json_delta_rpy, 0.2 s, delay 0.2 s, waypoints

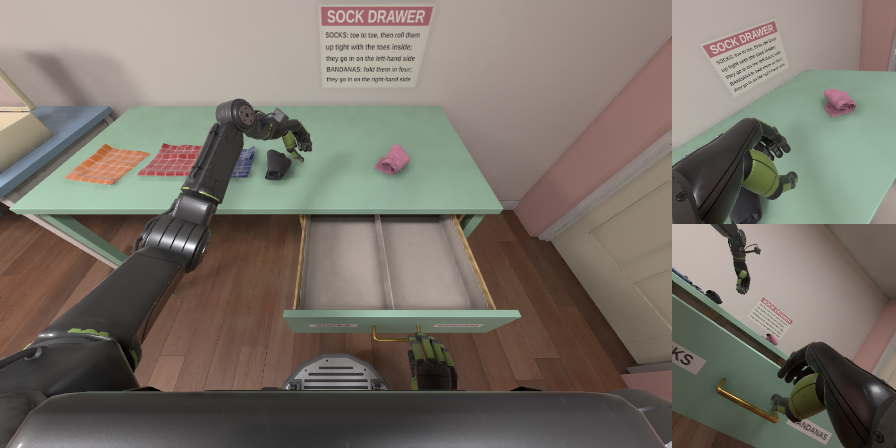R 189 -177 138, 76 -2 -65, 65 -2 76, 25, tips 15 27 124, 21 67 125, 4 67 125, -13 67 122, -27 69 109. L 682 96 320, 4 -37 -93, -92 36 -18, 29, tips 15 -25 124, 21 -69 125, 4 -69 126, -13 -70 122, -28 -71 109. Base. Head 0 52. Camera 96 0 721, 62 0 -79, 0 -100 0

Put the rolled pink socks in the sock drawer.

{"right": {"position": {"x": 24.2, "y": -26.6, "z": 59.9}, "rotation": {"roll": 0.1, "pitch": -6.5, "yaw": -1.5}, "grip": 0.30, "thumb": {"thumb_x": 0.0, "thumb_y": -1.0, "thumb_z": -0.1}, "index": {"index_x": 0.1, "index_y": 2.3, "index_z": 0.1}, "middle": {"middle_x": 0.0, "middle_y": 2.0, "middle_z": 0.0}, "ring": {"ring_x": 0.0, "ring_y": 2.2, "ring_z": 0.0}, "little": {"little_x": 0.0, "little_y": 1.6, "little_z": 0.0}}, "left": {"position": {"x": 0.3, "y": 0.4, "z": -0.2}, "rotation": {"roll": -0.1, "pitch": 0.6, "yaw": 0.5}, "thumb": {"thumb_x": 0.3, "thumb_y": -1.4, "thumb_z": 0.1}, "index": {"index_x": 0.0, "index_y": -0.1, "index_z": 0.0}, "middle": {"middle_x": 0.1, "middle_y": 1.7, "middle_z": -0.1}, "ring": {"ring_x": 0.1, "ring_y": 1.0, "ring_z": -0.1}, "little": {"little_x": 0.0, "little_y": 0.4, "little_z": 0.0}}, "base": {"forward": -0.1, "left": -0.6, "turn_left": 0.0}}
